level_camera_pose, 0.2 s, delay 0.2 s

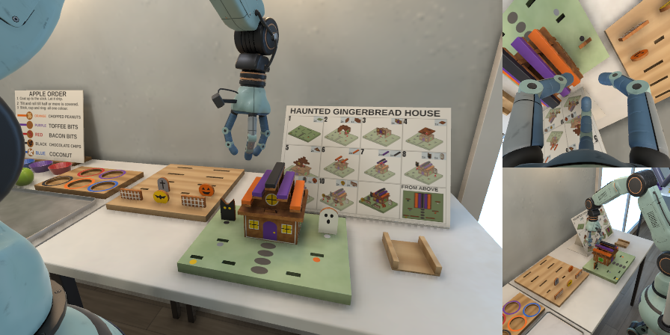R -16 188 627, -11 99 -7, -16 5 99, 44, tips 0 -30 146, 26 15 147, -25 15 147. Base. Camera 373, -1 34 94, 100 2 0
R496547407489599493484505599044t500500500i500500500m500500500 B500500500

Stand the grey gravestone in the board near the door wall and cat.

R472553420495600497462501593044t500499500
